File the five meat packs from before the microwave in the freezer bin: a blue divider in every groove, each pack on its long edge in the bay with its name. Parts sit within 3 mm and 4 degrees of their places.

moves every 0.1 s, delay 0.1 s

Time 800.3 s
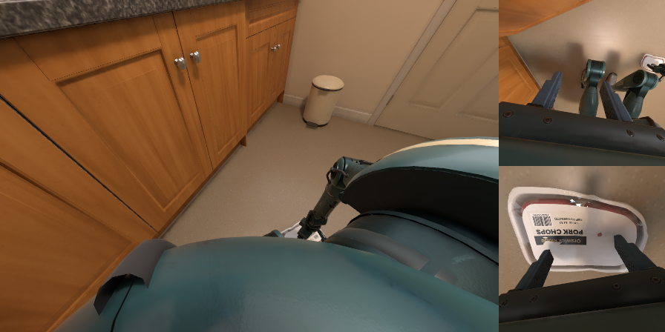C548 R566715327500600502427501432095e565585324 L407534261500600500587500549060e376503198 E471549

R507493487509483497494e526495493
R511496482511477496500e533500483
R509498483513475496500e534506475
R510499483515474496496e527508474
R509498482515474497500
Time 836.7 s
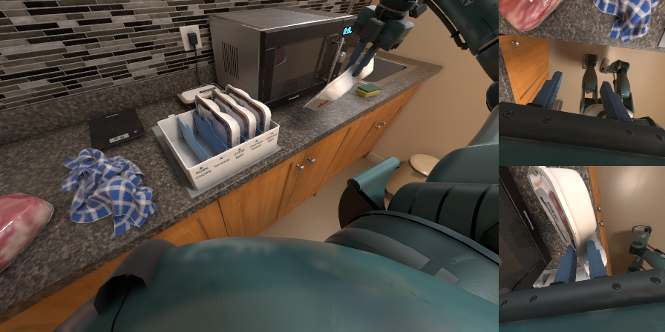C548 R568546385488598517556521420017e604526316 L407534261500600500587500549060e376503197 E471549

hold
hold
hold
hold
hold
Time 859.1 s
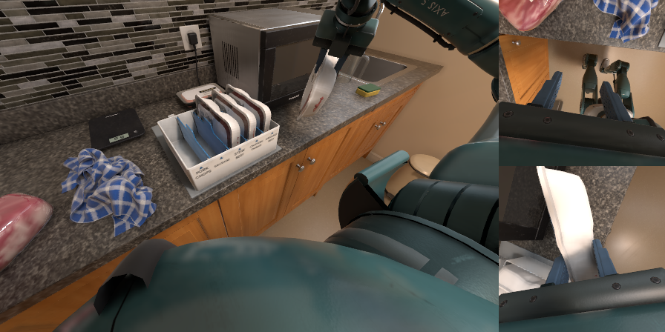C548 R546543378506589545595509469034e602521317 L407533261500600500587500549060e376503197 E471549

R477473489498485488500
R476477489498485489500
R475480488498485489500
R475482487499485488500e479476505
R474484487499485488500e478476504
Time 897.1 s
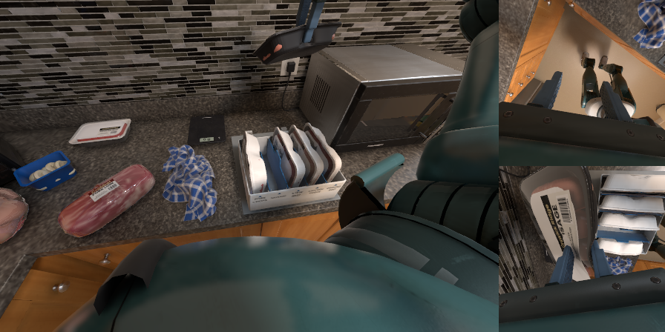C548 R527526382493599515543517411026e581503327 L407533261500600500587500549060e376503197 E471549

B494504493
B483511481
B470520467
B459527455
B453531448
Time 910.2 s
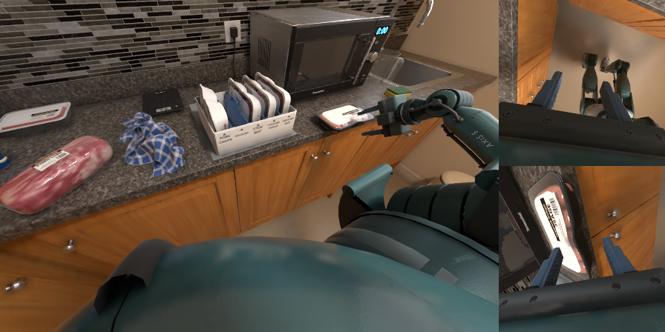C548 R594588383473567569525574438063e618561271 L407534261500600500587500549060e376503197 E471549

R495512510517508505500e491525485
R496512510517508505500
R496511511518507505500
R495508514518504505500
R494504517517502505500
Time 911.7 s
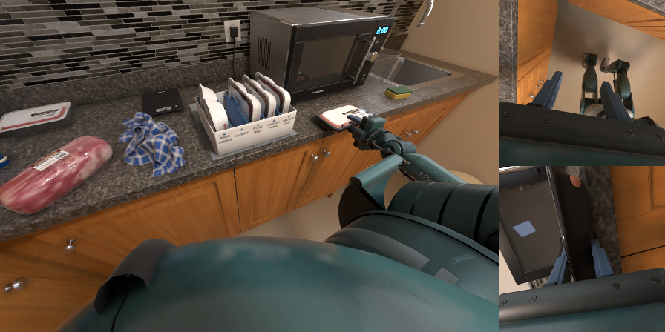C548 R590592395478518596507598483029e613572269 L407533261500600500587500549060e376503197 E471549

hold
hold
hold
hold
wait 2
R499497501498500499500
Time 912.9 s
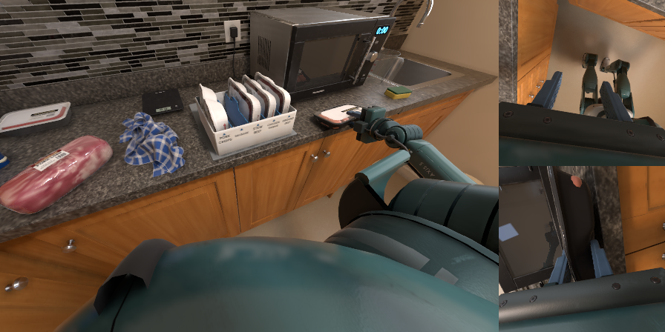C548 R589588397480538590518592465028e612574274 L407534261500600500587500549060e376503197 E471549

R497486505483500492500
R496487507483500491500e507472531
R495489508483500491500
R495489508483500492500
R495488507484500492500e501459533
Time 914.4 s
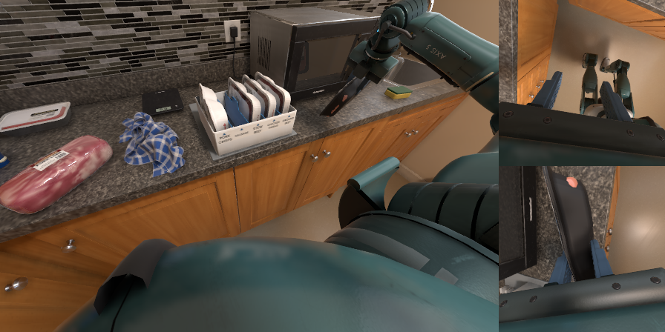C548 R580561397511589544571523434028e609533310 L407533261500600500587500549060e376503197 E471549

R482470494502485488500
R482470494502485488500
R481470494501485488500
R481470494501484488500
R481470494501485489500
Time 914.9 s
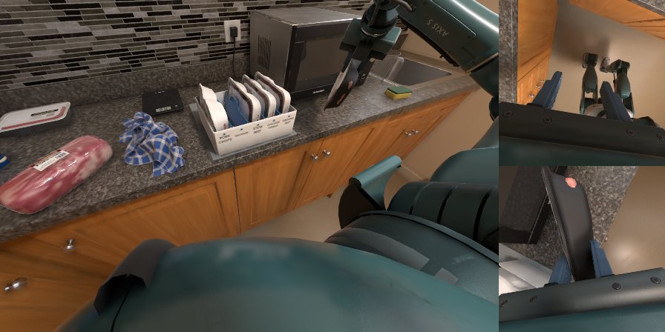C548 R571547394517585549589508455028e606529313 L407533261500600500587500549060e376503197 E471549

R481470494502485489500e494486505
R480469494502485488500e493483505
R476469493500486487500e489478507
R470471492499487488500e484474510
R462472490497489488500e478469512
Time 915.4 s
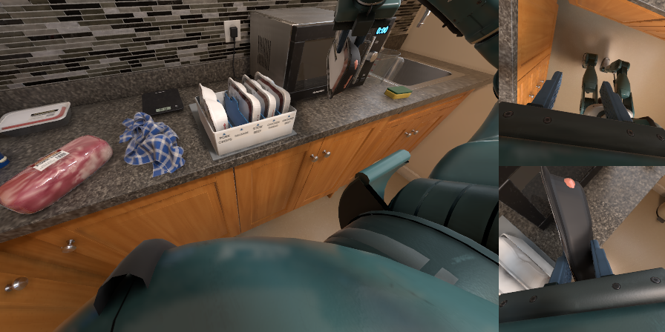C548 R560532391521581555597488481028e602521317 L407533261500600500587500549060e376503197 E471549

R456474489496491488500e471465515
R451480491496492488500e465465516
R448487493495493490500e461469516
R445496495495493492500e457474516
R444501497495493493500e455478514
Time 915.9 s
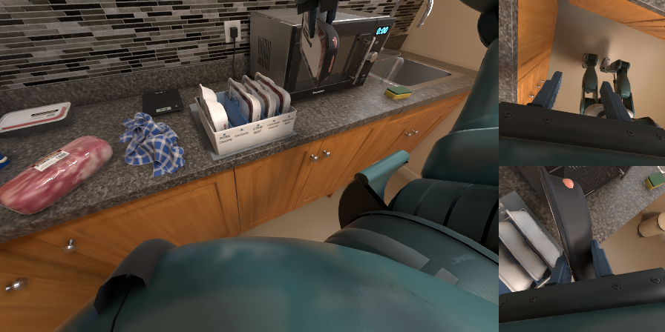C548 R536523386529580552595468498027e586504324 L407534261500600500587500549060e376503197 E471549

R443505497495493493500e452476510
R443505497494493493500e449478508
R443504497494493493500e447485508
R444504498495493494500e446492507
R444505498495493494500e444497505
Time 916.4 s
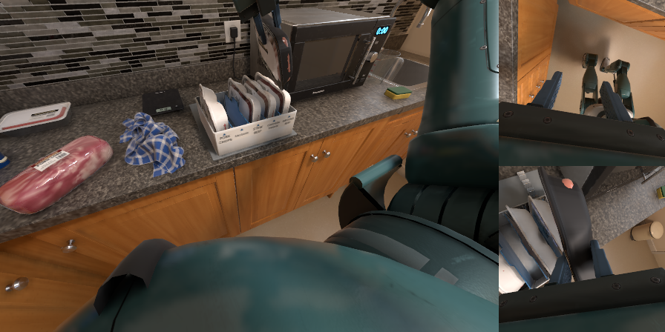C548 R506526385533582547589456514027e559493330 L407534261500600500587500549060e376503197 E471549

R444505497495493494500e442500502
R446505497495493493500e441503499
R451504497495494494500e444506495
R462503498496495495500
R476501499498497497500
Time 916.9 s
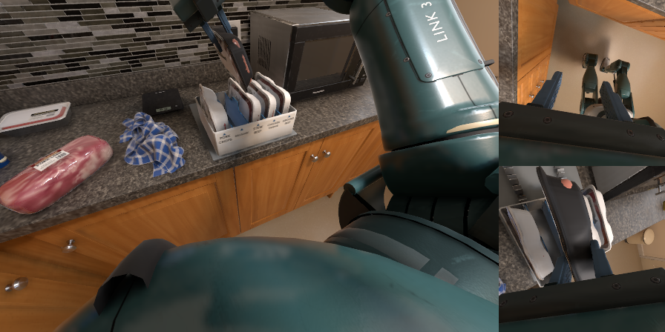C548 R478529383537582543581449528027e529494330 L407534261500600500587500549060e376503197 E471549

R490499499
R498498499
hold
R500498500
hold
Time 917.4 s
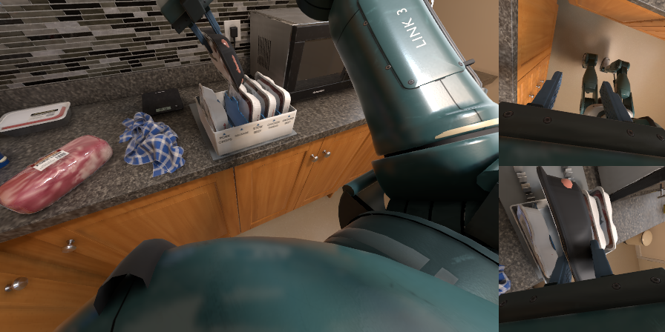C548 R474530383538582543580448531027e521495329 L407533261500600500587500549060e376503197 E471549

hold
R500498499
hold
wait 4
R500498499499499502500
R500499498498499505500
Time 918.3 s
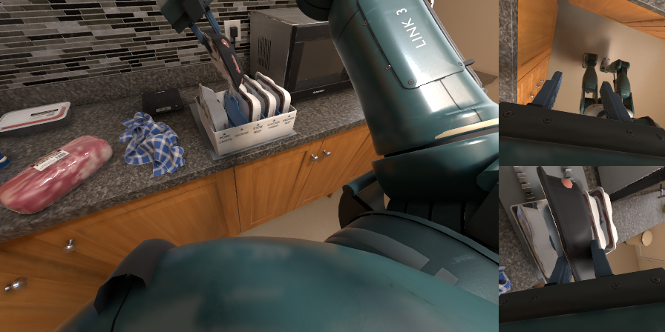C548 R474530383537582543580448531027e521496329 L407533261500600500587500549060e376503197 E471549

R501501498497500509500
R501504498496500511500
R501511498496500508500
R500519498
R499522499500500501500
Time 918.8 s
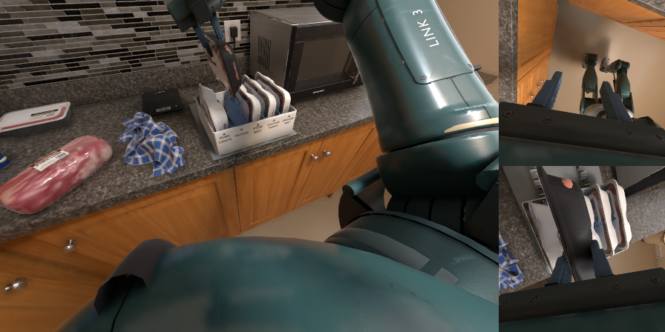C548 R474534382525590537586462534027e528496331 L407533261500600500587500549060e376503197 E471549

R499522500
R500519500
R499517499
R498514498500500500500
R497513498499500501500
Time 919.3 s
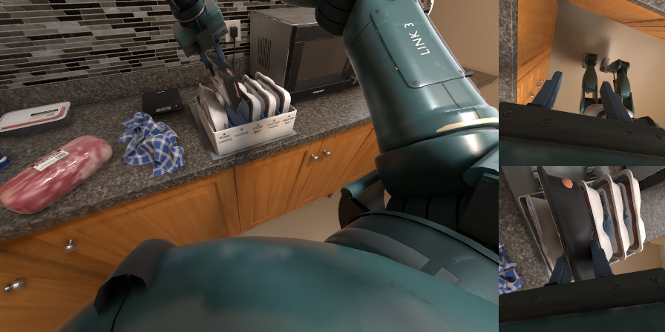C548 R474545382524590537586463534027e530501334 L407533261500600500587500549060e376503197 E471549

R499513499499500503500
R501515500498500504500
R504516500497500507500
R506517501496500509500
R508520503496500510500
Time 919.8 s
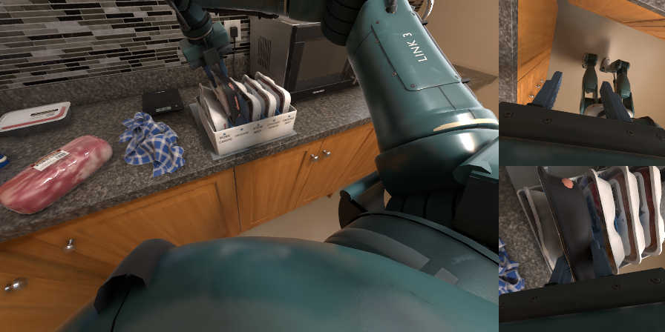C548 R475555382515593532590474536027e537506338 L407533261500600500587500549060e376503197 E471549

R509521504496500510500
R508521503496499508500
R506516502497499506500
R503511501498500504500
R501505501
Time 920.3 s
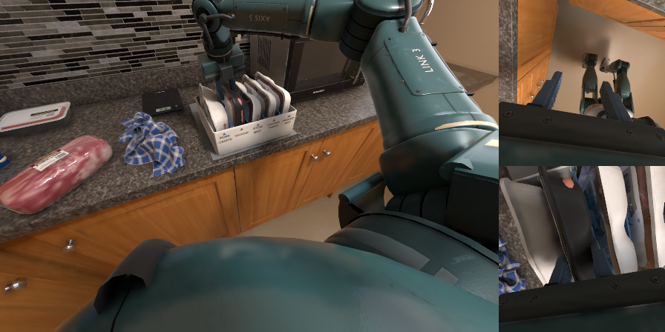C548 R478565384502597526592488537027e546512341 L407533261500600500587500549060e376503197 E471549

R500501500
hold
hold
hold
hold
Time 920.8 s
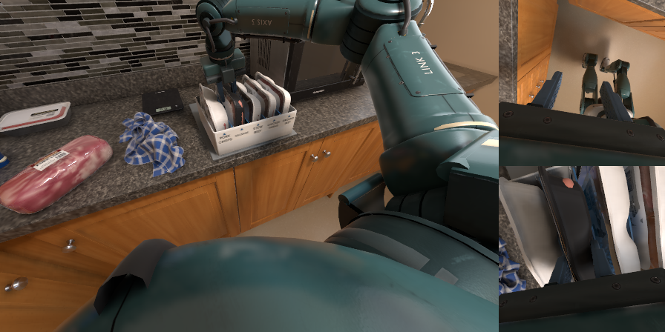C548 R478566384502597526592488537027e547512341 L407533261500600500587500549060e376503197 E471549

R500498499
R501498498
hold
hold
hold
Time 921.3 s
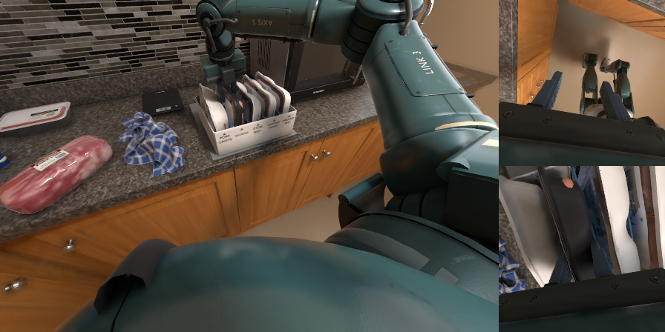C548 R478566383502597526592488537027e547512341 L407533261500600500587500549060e376503197 E471549

R500498500
hold
hold
hold
hold
hold
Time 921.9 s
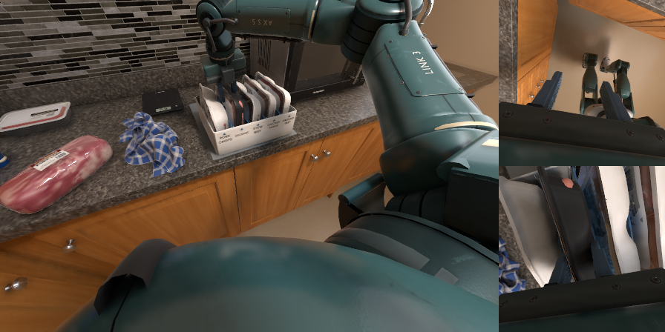C548 R478566384502597526592488537027e547512341 L407533261500600500587500549060e376503197 E471549

hold
hold
hold
hold
hold
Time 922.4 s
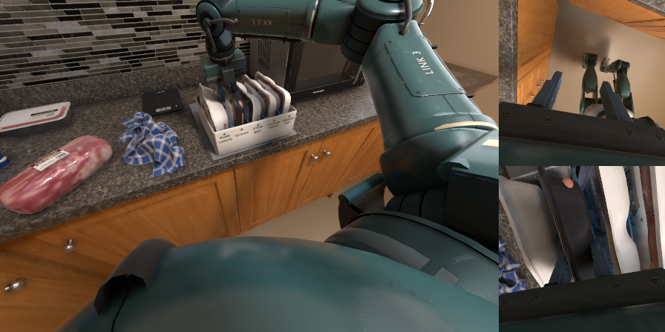C548 R478566384502597526592488537027e547512341 L407533261500600500587500549060e376503197 E471549

hold
hold
hold
hold
hold
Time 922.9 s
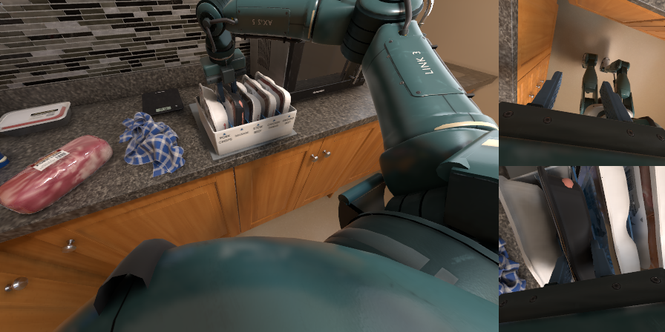C548 R478566384502597526592488537027e547512341 L407533261500600500587500549060e376503197 E471549

hold
hold
hold
hold
R500499500500500500516
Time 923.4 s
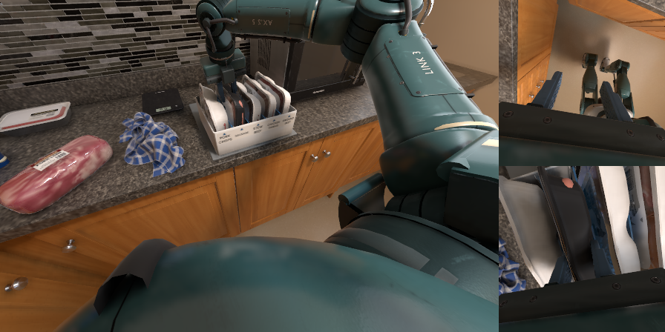C548 R478566384502597526592488537027e547512341 L407533261500600500587500549060e376503197 E471549

hold
hold
hold
R500498499
R501490497
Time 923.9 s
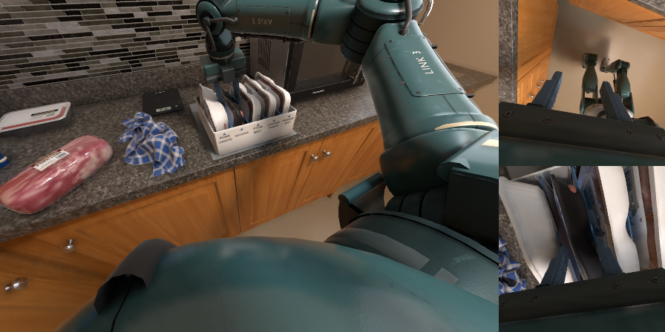C548 R478565384502597526592489537043e547512341 L407533261500600500587500549060e376503197 E471549

R501479495500500500507e502487495
R502468494
R507466489500499501511
R518470479500498503500
R528477469499498504510
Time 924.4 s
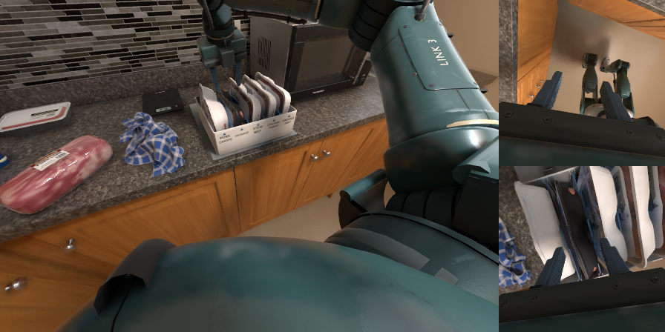C548 R480554381501597526592489538059e549506339 L407533261500600500587500549060e376503198 E471549

R534481464499497504500
R535483462499497504509
R535485462499497504500 L500500500
R529487468498498504503
R521491477498498503500
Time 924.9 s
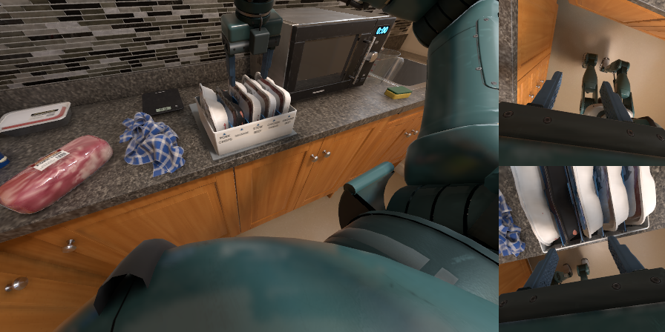C548 R498543361491596525590497543080e576507331 L407533261500600500587500549060e376503197 E471549

R511495487499499501500
R504499495
R501500499
hold
hold
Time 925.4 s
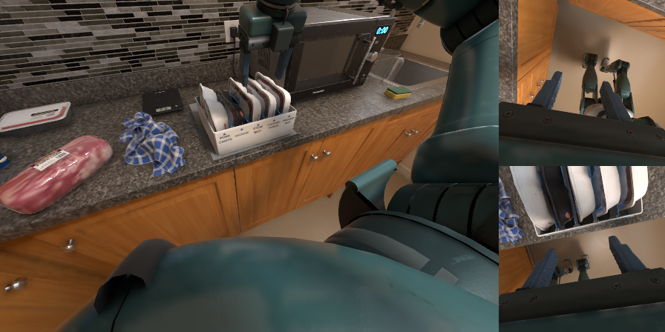C548 R502541356489597524590499544080e580507330 L407533261500600500587500549060e376503197 E471549

hold
hold
Re500496498
hold
R499500500
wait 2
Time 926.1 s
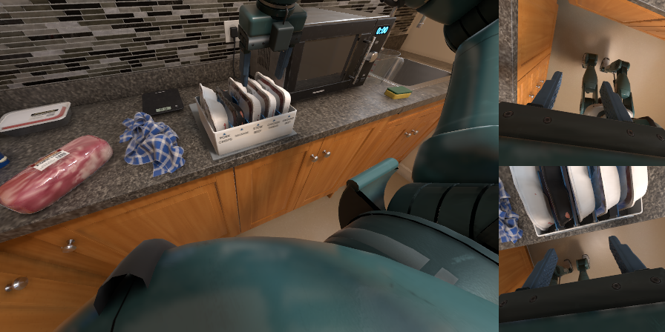C548 R502541356489597524590499544080e579506330 L407533261500600500587500549060e376503198 E471549

R498501500499500500494
R496504500498500499478
R492507500496500498500
R489510500494500497474
R487511500493500497500
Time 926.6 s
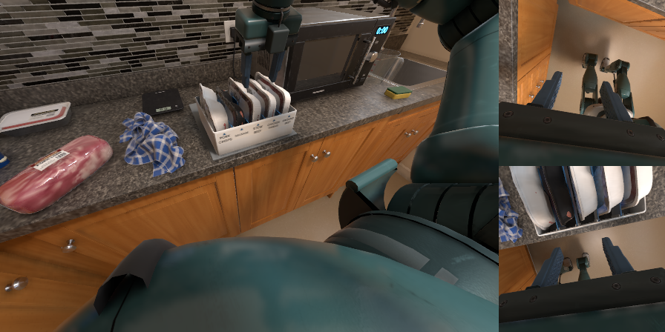C548 R500543356491598520590499544054e575506331 L407533261500600500587500549060e376503198 E471549

R486512500493500497473
R486511500493500497500
R486512499493500497477
R487513500493500497500
R488514500494500498486
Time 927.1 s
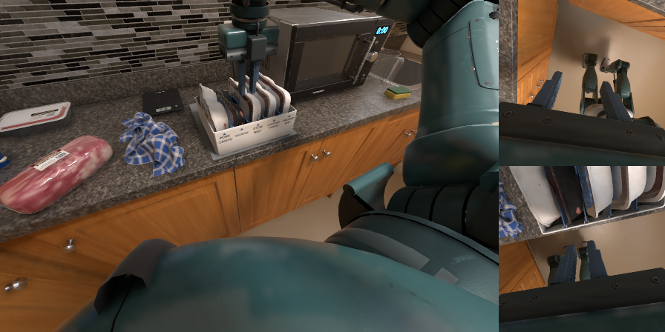C548 R493549356497600507590499544009e565506335 L407533261500600500587500549060e376503198 E471549

R490517500495500498500
R493520500497500499500
R497524500
R499526500
R500528500500500500500
